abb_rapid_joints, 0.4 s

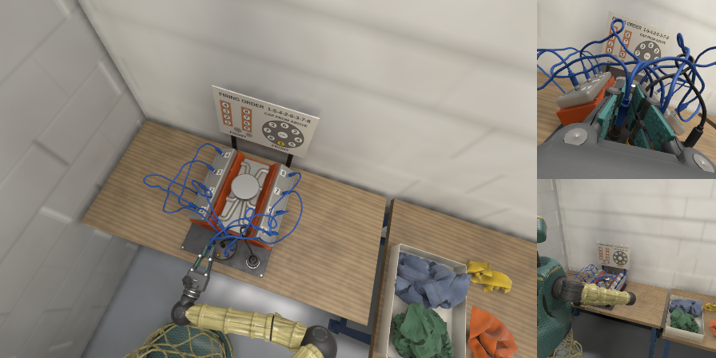R joints 57 32 71 126 -45 101 100, 601 1 226, 100 3 3, 4 -100 0, 15. Torso joints 823. Base. Camera 509 -210 1303, 40 9 -91, 35 -93 6
MoveAbsJ [56.7,32.2,71.2,125.6,-44.7,100.6,100.1], vmax, fine, tool0;
g_MoveTo 15.3;
Set_torso [823.0];
Set_base [0.0,0.0,0.0];

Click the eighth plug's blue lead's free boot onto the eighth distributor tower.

MoveAbsJ [56.1,32.0,70.8,124.7,-44.5,100.3,101.0], vmax, fine, tool0;
g_MoveTo 0.3;
Set_base [-0.1,0.0,0.0];
